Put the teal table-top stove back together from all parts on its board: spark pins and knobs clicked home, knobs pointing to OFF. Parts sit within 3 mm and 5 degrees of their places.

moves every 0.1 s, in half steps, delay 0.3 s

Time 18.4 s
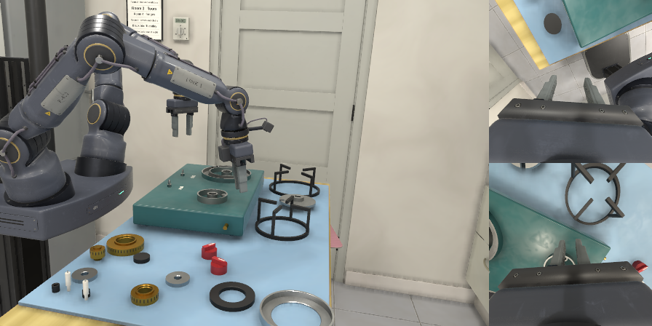C514 R502576487516599506535500406020e426491454 L446562598500600500436500423053e377471616

R531514385503506493500
R530516383501506492500
R529516384501508492500e502544454
R530516383501508492500
R530520386501508492500
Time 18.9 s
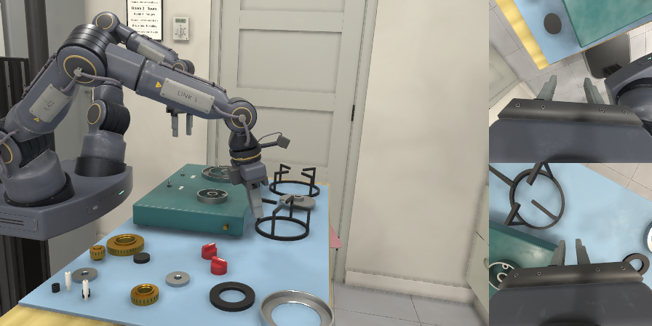C514 R512580455523597507528500404020e424497441 L446562598500600500436500423053e377471616

R530520386501508492500
R527522396501506494500
R522520416501506494500
R515518441
R508516463499502496500
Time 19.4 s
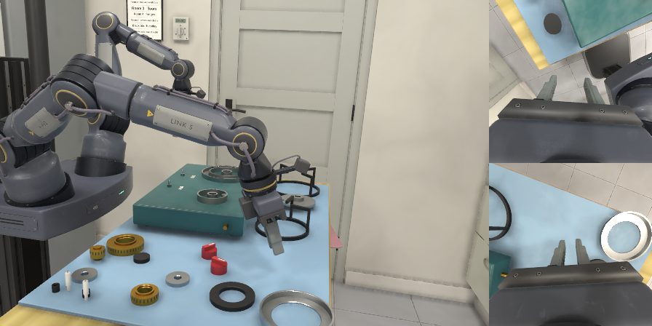C514 R520585423530595507521501402020e427512430 L446562598500600500436500423053e377471616

R505510482498502497500
R501502494
hold
R498498501500500500500
hold
